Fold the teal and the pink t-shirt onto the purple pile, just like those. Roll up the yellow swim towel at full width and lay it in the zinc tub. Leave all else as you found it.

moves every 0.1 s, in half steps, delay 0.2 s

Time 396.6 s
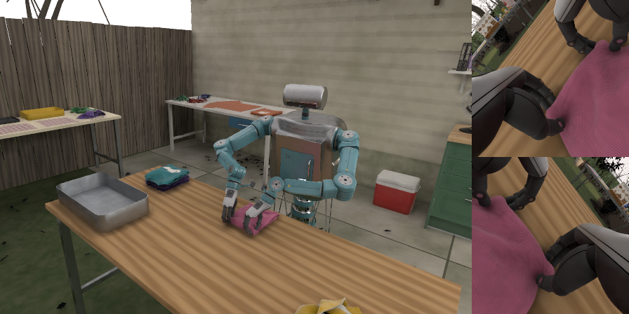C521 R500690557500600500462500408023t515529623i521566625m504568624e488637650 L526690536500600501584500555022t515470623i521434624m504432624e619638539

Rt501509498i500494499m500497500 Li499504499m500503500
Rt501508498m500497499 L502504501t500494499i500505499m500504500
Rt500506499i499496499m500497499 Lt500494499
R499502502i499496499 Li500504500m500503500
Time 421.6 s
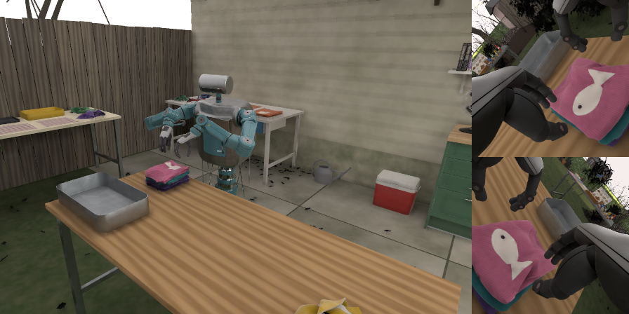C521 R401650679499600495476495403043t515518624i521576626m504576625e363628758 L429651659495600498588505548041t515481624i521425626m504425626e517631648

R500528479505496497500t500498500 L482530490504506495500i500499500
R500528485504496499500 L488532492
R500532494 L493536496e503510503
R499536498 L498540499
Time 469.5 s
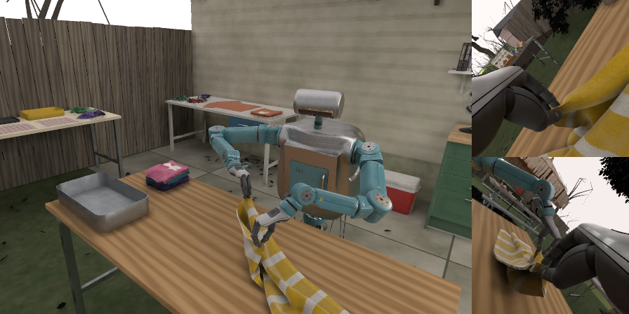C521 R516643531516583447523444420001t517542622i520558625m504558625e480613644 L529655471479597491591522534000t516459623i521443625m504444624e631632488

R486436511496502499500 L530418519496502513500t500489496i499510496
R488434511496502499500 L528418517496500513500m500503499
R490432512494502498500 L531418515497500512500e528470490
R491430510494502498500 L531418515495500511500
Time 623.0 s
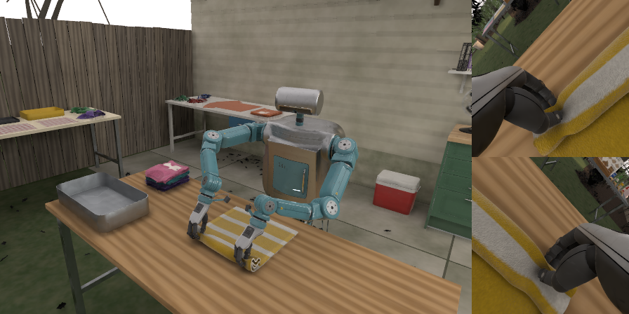C521 R469688521503600504439505421010t516538622i521562624m504564624e475612607 L515688482503600504566495575008t517460622i521438624m504437625e597654521

hold
R499502502498500499500
Li499507498m500504498
R500502500500500500500
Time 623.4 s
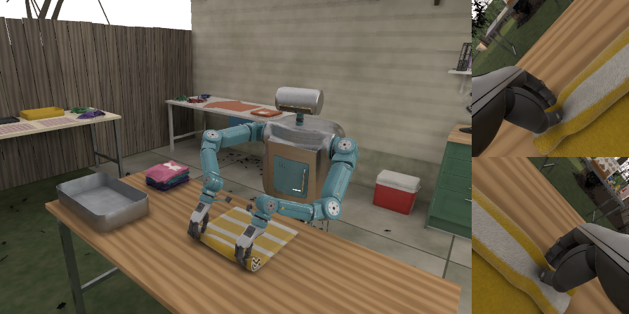C521 R469688521502600503439503421010t516538622i521562624m504564624e475612607 L515688483503600503566496575008t517460622i521438624m504437625e598655521

hold
hold
hold
R497500497498500501500 L497498495497500503500
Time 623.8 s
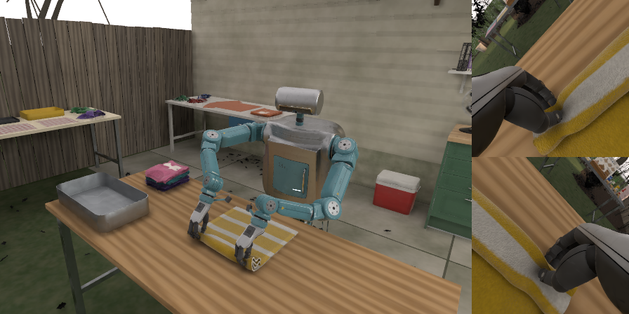C521 R469688521502600503439503421010t516538622i521562624m504564624e475612607 L515688483503600503566496575008t517460622i521438625m504438625e598655521

R494496492494500505500 L494496492494500505500
R488494486492500506500t500506498 L489494486491500508500
R483492480489500509500e504496495 L485492481489500509500i500507498
R480490475486500511500 L482492476486500511500
R479490473484500512500 L478490475486500512500
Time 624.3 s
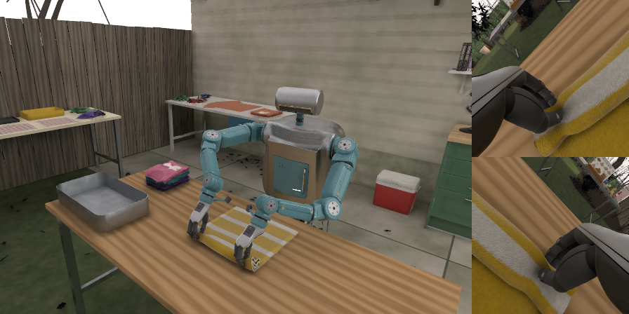C521 R467687519499600498439498421010t516538622i521562624m504564624e475612607 L513687481498600498567502575008t517460622i521438624m504438625e598655521

R476494470485500510500 L475492472486500512500t500492497m500504499
R472494467486500511500 L472494467488500513500
R472496467486500511500 L473496465488500513500
R476496470486500512500m500496499 L476496470486500512500i500507498
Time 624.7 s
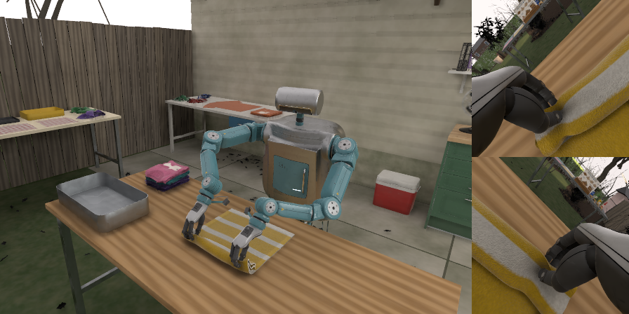C521 R461685512490599487440484422010t516538622i521562624m504564624e476614605 L507685474489599488566517574007t517460622i521438625m504438625e597654521

R483494480484500512500 L482492482484500512500
R493492494483500514500 L495490494483500514500
R509490513481500515500 L510490509483500516500
R522490525481500515500e478508533 L520490523483500516500
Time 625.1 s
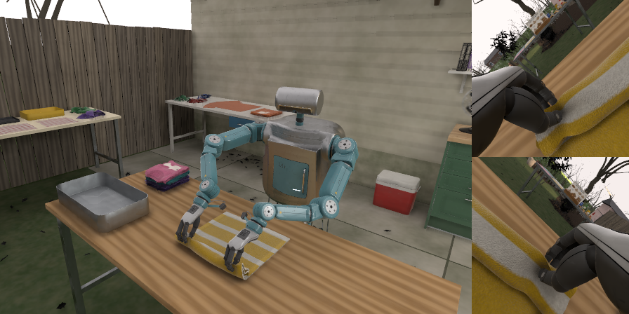C521 R457684507483596478441472424010t516538622i521562624m504563625e477618605 L503683469481596479564528572007t517460622i521438625m504438625e597655522

R524494530481500513500e480508534 L526494531483500514500
R524498530485500510500 L526500533486500512500
R523502528489500509500 L523502528489500509500
R520500525492500506500 L520502525492500506500
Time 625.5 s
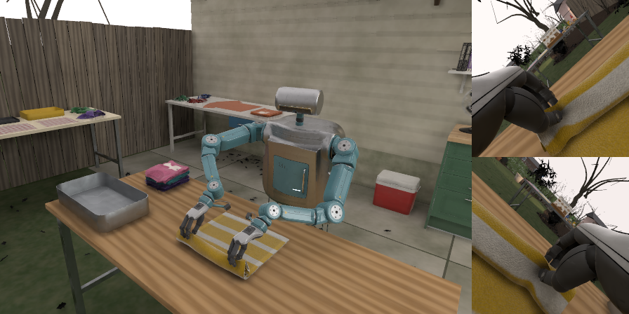C521 R461682512473590466445456429009t516538622i521562624m504563625e473620612 L507681473471590468560543567007t517460622i521438625m504438625e606664526

R516500517494500505500 L516502517494500505500
R509500513 L511500512
R505502506 L505500506
hold
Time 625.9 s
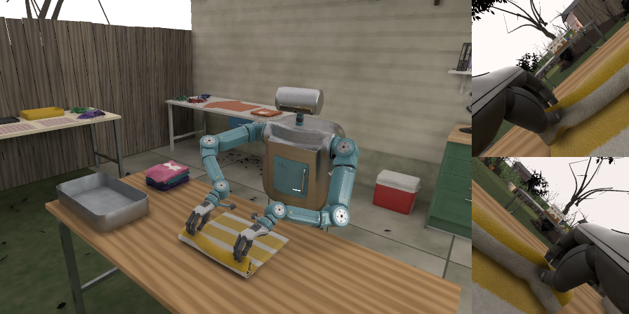C521 R465682516469587461447450431010t516538622i521562624m504563625e471622615 L511682478467587463558550565007t516460622i521438625m504438625e611668528

hold
R500500500
hold
hold
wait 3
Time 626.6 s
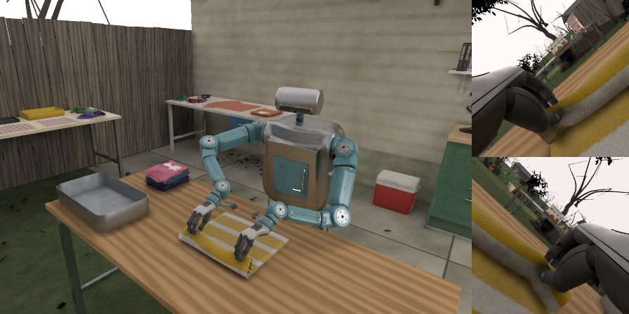C521 R465682516469587461447450431010t516538622i521562624m504563625e471622615 L511682478467587463558550565007t516460622i521438625m504438625e611668528

R503502503498500501500 L503500503497500503500
R506502508495500503500 L506502508494500505500
R509504513492500506500 L509504511494500507500e519512508
R511506514491500508500 L512506514492500506500e522514511
R514508517489500507500 L516508517489500507500e524518518
R515508519489500507500 L515508519489500509500e524520524
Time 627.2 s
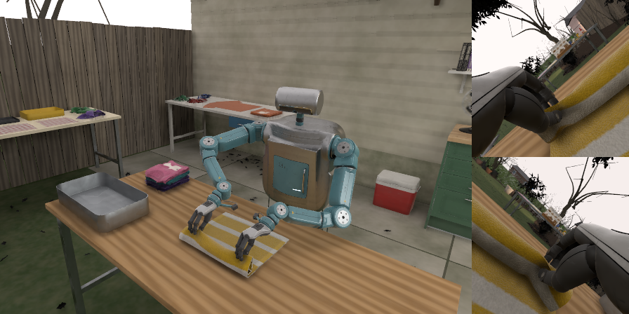C521 R467682518467584457449446433009t516538622i521562624m504563625e471624617 L513682480464584460556554563007t516460622i521438625m504438625e615670530

R515508521489500509500 L515508519491500510500e524520524
R515510519489500507500 L515508519491500508500e522518525
R516510517489500507500 L515510519491500508500e522518525
R516510517491500508500 L516510517491498508500e521516527
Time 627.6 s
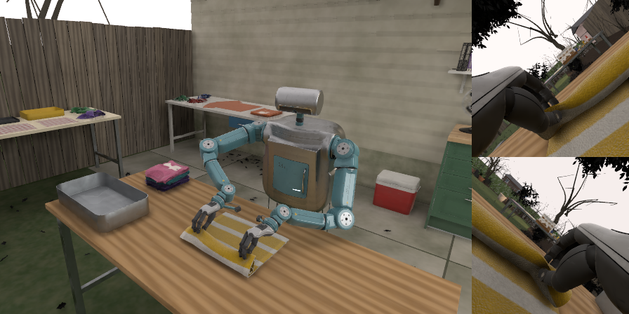C521 R470684522462578451452438438009t516538622i521562624m504563625e471629619 L516684484459579454552562559007t516460622i521438625m504438625e620674535

R514510517492500506500 L514510517492500506500
R512508514494500505500 L511508514494500505500
R509506511495500503500 L508506509494500505500
R504504507 L507504506
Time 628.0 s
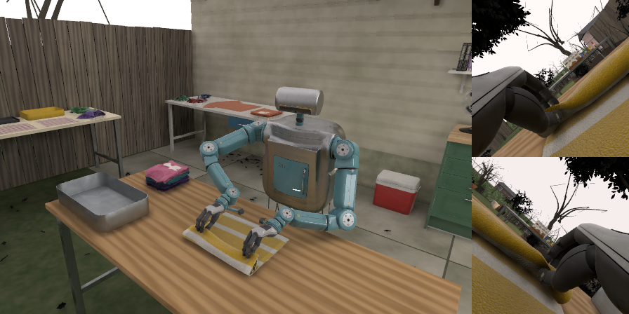C521 R473685525458573446455432442009t516538622i521562624m504563625e471632621 L519685487455574449549568555007t516460622i521438625m504438625e624677540

R501504504499500502500
hold
L500500500
hold
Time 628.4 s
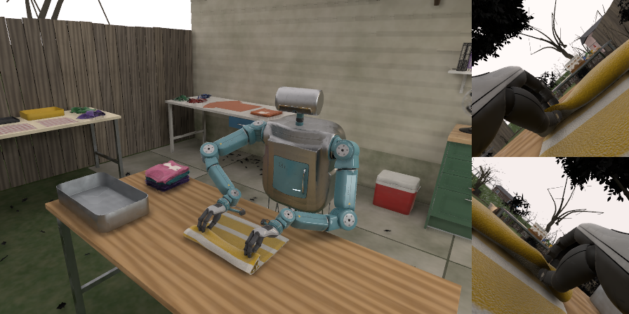C521 R474686526457572445456430443009t516538622i521562624m504563625e471633621 L520686488454572448548569554007t516460622i521438625m504438625e625678541

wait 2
R500498500501500498500
R500498500503500497500 L500500500503500497500
R502500501505500497500e497488497 L501500502506500495500
R502500501506500495500 L501498502506500495500
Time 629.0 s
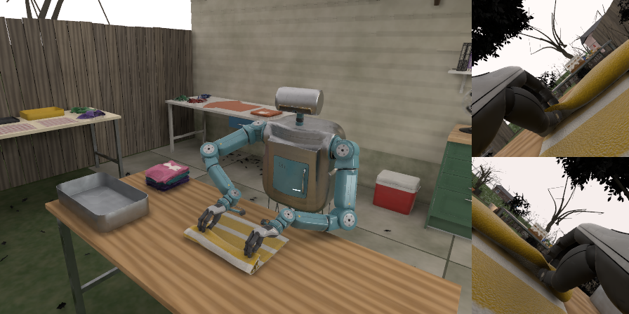C521 R474686526458573446456431442009t516538622i521562624m504563625e471633621 L520686488455573449549569554007t516460622i521438625m504438625e625678541

R501500502508500494500 L502500501508500494500t500493498
R501498502511500493500 L500498500509500492500t500497499i499505499m501503499
R501498502511500491500t500506499i500494499 L502498501511500491500t499505501i499500500m501500500
R501498502511500491500t500502500i500497500m500498500 L502498501511500491500t499511502i500496500m500496500
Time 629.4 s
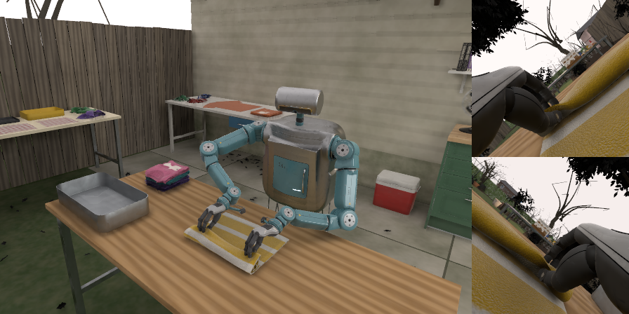C521 R474686527461577450453437439010t516538622i521562624m504563625e470630621 L520686489458577453551563558007t516460622i521439625m504438625e624677539

R502498501513500491500t499495501i500502500m500502500 L501498502512500489500i500497500m500497500
R502498501514500489500t499489502i500507501m500505501 L501498502512500489500t499512501i500493500m500494500
R501498502514500488500t499492502i500504501m500502501 L501500502514500488500t500505500i500497500m500498500
R503496503516500488500t499488501i500508501m500506501e495472496 L501498502514500488500t500507500i500493500m500494500
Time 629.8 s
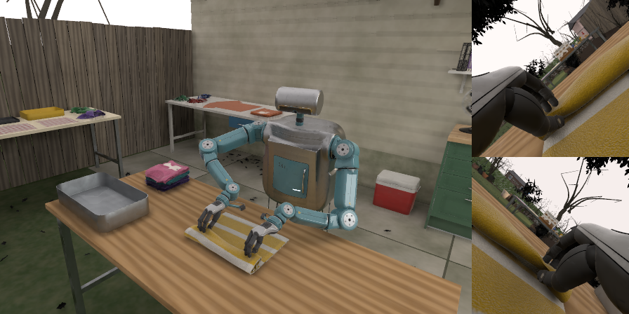C521 R475686527467584457449446433017t516532624i521564625m504565625e469627621 L521686489464584459556554563022t515471624i521435625m504434625e623675535

R503494503519500487500t500497500i500502500m500501500 L503494505517500486500t500502500i500498500m500498500
R503494503519500485500t500493500i500506500m500506500 L503492503520500483500t500506500i500494500m500493500
R499492502522500483500t501500500i500500499m500501500 L501490502520500481500t500502500i500498500m500497500
R496488499522500483500t500495500i500505500m500506500 L498488499520500481500t500505500i500495500m500495500
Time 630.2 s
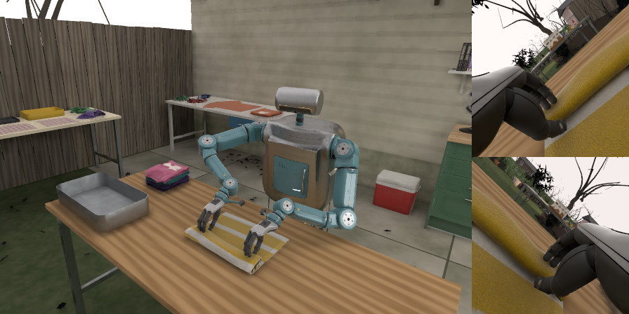C521 R476685529476592468444460427031t515524625i521570626m504569626e468622621 L522685490473592470561540568033t515477624i521429625m504429625e619672532

R495482494522500482500t500499500i500501500m500501500 L495484494522500482500t500503500i500498500m500498500
R493476489524500482500t500496499i500505500m500504499e504454480 L491476487523498480500t500503500i500497500m500498500
R488470484526500483500t500498500i500501500m500501500 L486470483523500480500m500499500
R483470478527500481500t500497500i500503500m500503500 L483470480525500480500m500499500e445446467
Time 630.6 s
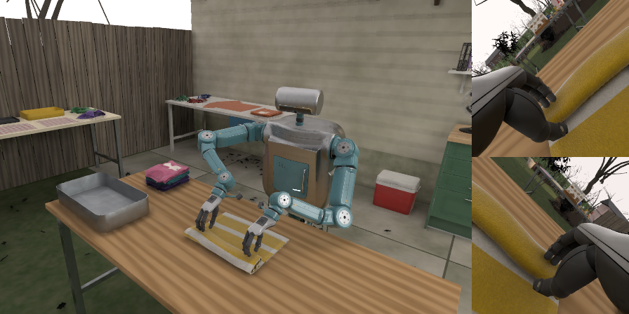C521 R475682528488598484440480422038t515520624i521573625m504573626e468614618 L521682490487598485565520573041t515481624i521425625m504425625e611667527

R482472478525500480500 L482472478522500482500t500501500m500499500e448438464
R482482478520500483500 L480482477520500483500e452442473
R482494476519500485500t500499500i500501500 L480494477517500484500i500499500m500499500e453452484
R480502475517500486500 L478502475517500486500
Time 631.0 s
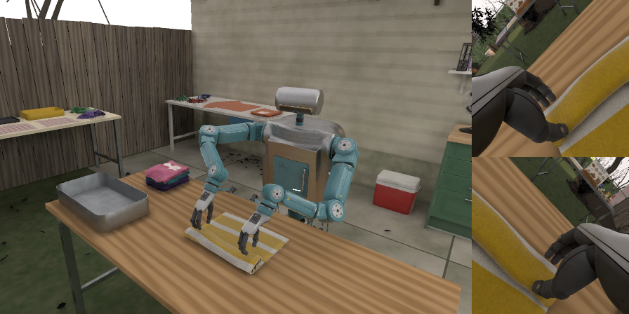C521 R472677524501600501439502421043t515518624i521576625m504576626e471607612 L518677486501600501566498575043t515482624i521424625m504424625e600655520

R481508473516500488500t500499500i500501500m500501500 L479508473514500488500t501501500
R480514475513500491500 L481512473512500489500
R482516478511500493500 L482514478509500492500
R484514483506500495500 L484512483506500495500
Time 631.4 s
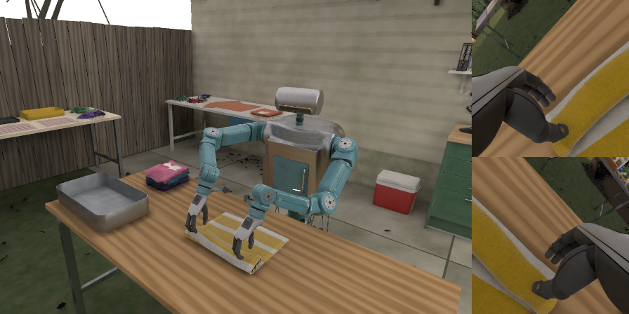C521 R467678519511598514440518422045t515517624i521577625m504577626e477610604 L513679481512598513565482574045t515483624i521423625m504423625e590645519

R489510488503500497500 L489510488503500497500
R493506494
hold
hold
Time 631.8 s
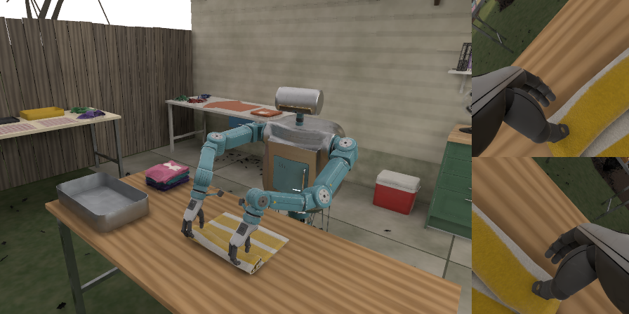C521 R466680517513598517441521422045t515517624i521577625m504577626e481613599 L512680479514598515565479573045t515483624i521423625m504423625e586641519

hold
R500502500 L500504500t500501500m500499500
R501506502t500499500i500501500 L500508500i500499500
R503512503 L502514501502500501500
R505518506 L501516502
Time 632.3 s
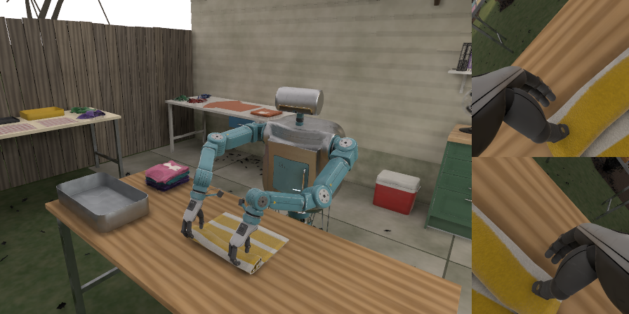C521 R466681517513598516440521422045t515517624i521577625m504577626e481613599 L512681479514598515565479573046t515483624i521423625m504423625e586641519

R505522506502500499500 L502520501
R503522505 L502522501501500498500
R501520502 L501520502
R502518501 L499516502
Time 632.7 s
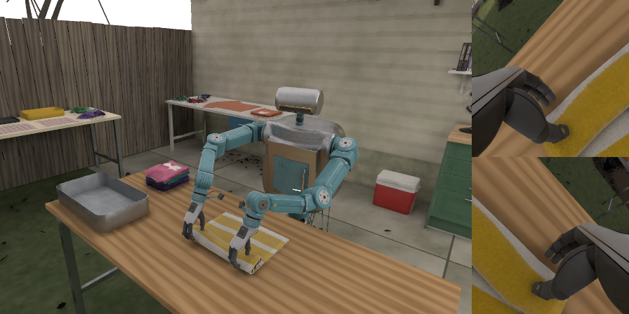C521 R467685518513598517441522423046t515516624i521578625m504577626e481615599 L512685479514598516565478573047t515484624i521422625m504422625e586643520

R502512501 L500514500
R502508501 L500510500
R500506500 L500506500
Rt501499500
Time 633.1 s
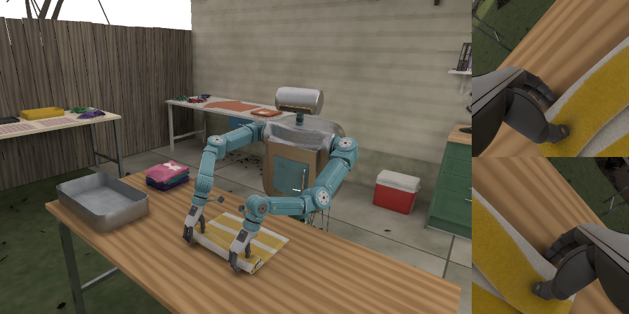C521 R467687518513598517441522423046t515516624i521578625m504577626e481617599 L512688479514598516565478573047t515484624i521422625m504422625e586643521

hold
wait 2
R500500500502500499500t501500500i500499500 L500500500502500499500t500499500i500501500m500501500
R501500502t501503500i500497500m500498500 L502500501503500497500t500497500i500502500m500503500
R503502503503500497500t500504500i500498500 L501500502503500497500m500501500
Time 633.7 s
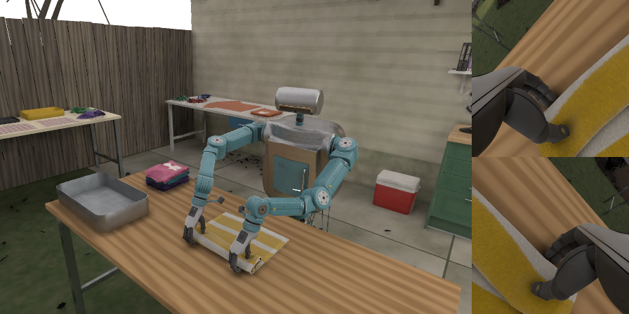C521 R467688518513598517441522423046t515516624i521578625m504577626e482617599 L512688479515598516565478573047t515484624i521422625m504422625e586643521

R501502502505500497500t500502500i500498500m500497500 L503500503503500497500t500493500i500504500m500502500
R503502503505500497500t500501500m500499500 L503500503503500497500t500497500m500503500
R503500503503500497500t500505499i500496499m500497499 L503502503503500497500t500496500m500502500
R503500503t500504500i500495500m500496500 Lt501491498i500505499m500504499
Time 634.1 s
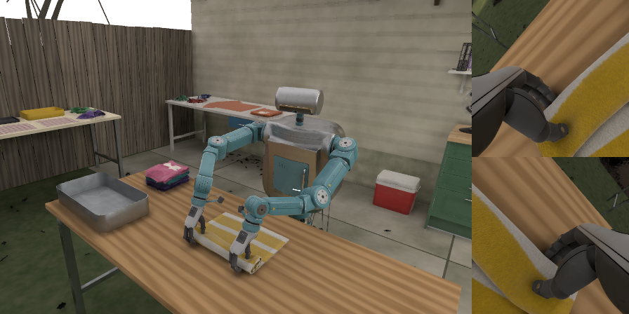C521 R467688519515597521441526423041t515519624i521575625m504575626e483618598 L513688480517597519564474572040t515480624i521426625m504425625e585642521

R503500503i500497500m500498500 L503500503t501486497i500508499m500505499
R503498505499500502500t501508499i500495499m500497499 L503500505499500502500i500508499m500505499
R501498504497500503500t501514497i500491498m501494498 L505498506497500503500t501490498i500506499m500505499
R503498503494500505500 L505498504494500505500t500492498i500506499m500505499
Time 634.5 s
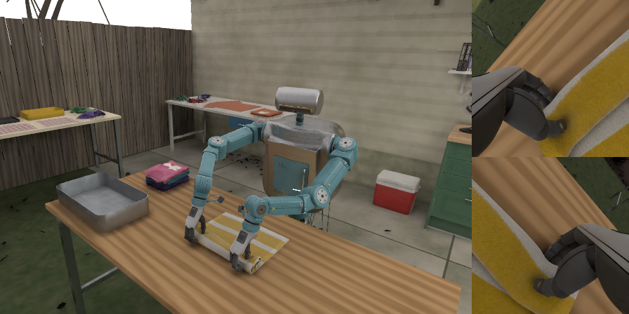C521 R468688519517596521442527423034t515523624i521571625m504572625e482617599 L513688481518596520564473572026t516471623i521432624m504430624e585643521

R503498503492500506500t501510498i500494499m500495500e485484516 L503500503492500506500t500493499
R503498505492502506500t501507499i500496500m500496500 L503498505494500507500i500505499m500504500
R505498506493500504500t501506499i499496500 L505498506494500505500t500493499
R505500506494500505500t501507498i499495499m500496499 L505498506494500505500t500493498i500505499m500504500
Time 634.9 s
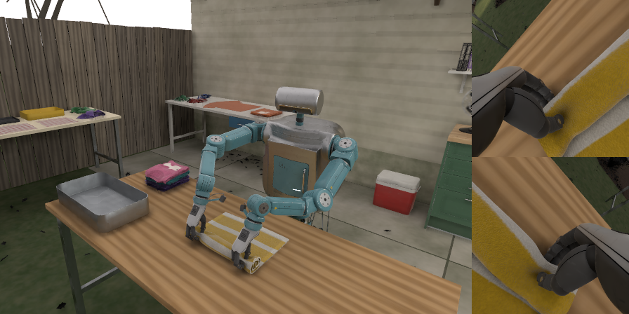C521 R469687520513598517441521422017t516533622i521564624m504566624e479615602 L514687481514598516565479573018t516467622i521435624m504434624e589647521

R505500506494500505500i500494498m500496499 L505500506494500505500t500493498i499506499
R504500507494500505500t500507499i500494499 L507500506494500507500t500493498m500504499
R506498508494500505500t500507499m500497500 L507500506494500507500m500504499
R506500508494500505500m500497500 L506500508494500505500t500492498i500505499
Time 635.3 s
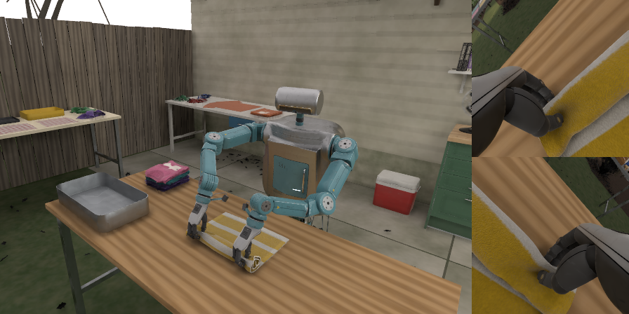C521 R469687521510599512440516422013t516535622i521562624m504563624e476613605 L515687482510599512566484574014t516465622i521437624m504436624e593651521

R506500508493500504500t501508497i500493498m500495499 L506502508494500505500i500506499m500504499
R506500508494500505500t501508497m500495499 L507502506
R505500506495500503500i500493498 L507502506497500503500t500492498
R503502505497500503500 L505502504497500503500
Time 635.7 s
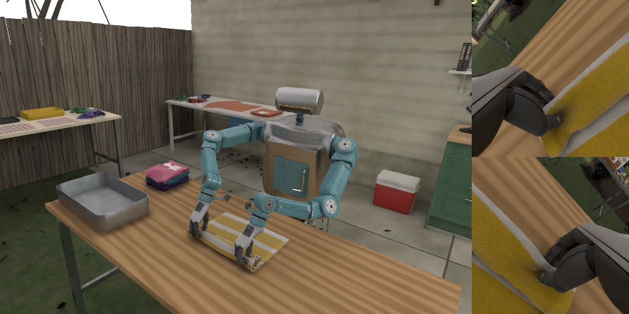C521 R471687523506600508439510421011t516536623i521561624m504562624e474612608 L516686484506600507566491574012t516464623i521438624m504437624e596654521

L503504503i500506498m500504499
R501500502 Lt500491497
hold
R500502500
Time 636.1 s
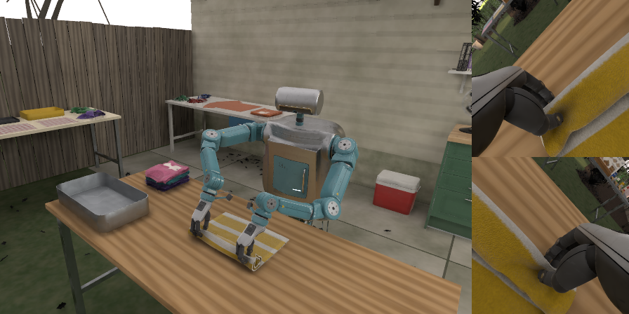C521 R471687523504600506439507421010t516536622i521561624m504561624e474612609 L516686485504600505567493574011t516464623i521439624m504438624e598655522

Rt500508498
hold
Ri499493498m500496499
R499500498498500501500 L501502498498498499500
R495498494495500503500t501509497 L497500495495498503500
R491496489493500504500i500493498m500495499 L493498489494500507500
R484494483489500507500 L487496481491500508500
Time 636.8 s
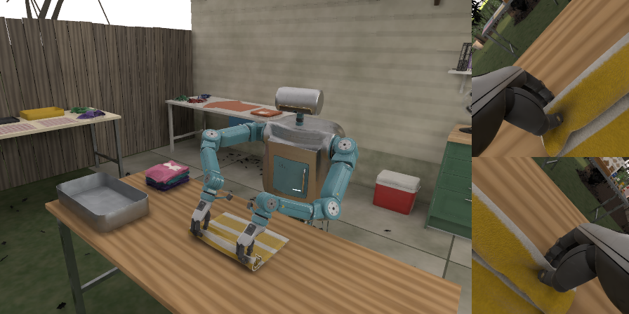C521 R471686523503600505439506421010t516536623i521560624m504561625e474612609 L516686484504600504566494575011t516464623i521439624m504438624e598656522

R480492477486500511500i500493498 L482494476489500509500
R478492475486500511500 L478492475486500512500
R479492473486500511500t500510497 L477492472486500512500
R476494470486500512500i500493498e507506490 L476494470486500512500
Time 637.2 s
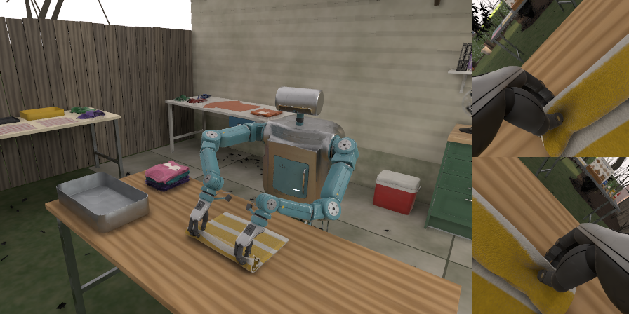C521 R467685519498600497439496421009t516536623i521560625m504560625e474613608 L513685480498600497566503575011t516464623i521439624m504438624e598656522

R472496467486500511500e510508486 L472494467486500511500
R471496464486500511500e513512485 L472498467488500511500
R474498467485500510500t500510497i499492498m501495498e510514486 L474496469488500511500
R478498475485500510500 L479496473486500512500
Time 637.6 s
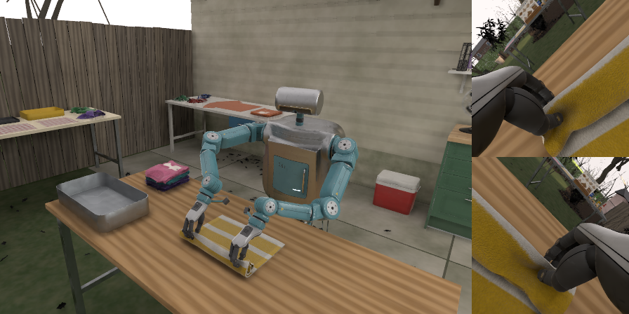C521 R462684512490599488440484422008t516537623i521560625m504560625e476615606 L507684473490599488565516574010t516464623i521439624m504438624e595654522

R487496488486500512500 L486494483483500514500
R499488502483500514500t500511497m500494498 L500490500483500516500
R512488516481500513500 L514488515483500516500
R520492525481500513500i500491497 L522492525483500514500
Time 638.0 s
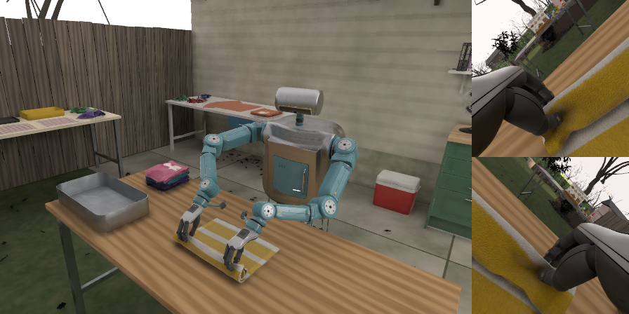C521 R458683507482596477442471424008t516537623i521559625m505560625e476617606 L503682468481596478563529572010t516464623i521439624m504438624e597656522

R524498530484500512500 L524498530486500512500
R526500531486500511500 L526500531488500511500e545532516
R525502528489500509500m500494498 L524502530489500509500e542526514
R522500525491500508500 L521502527492500506500e533524514
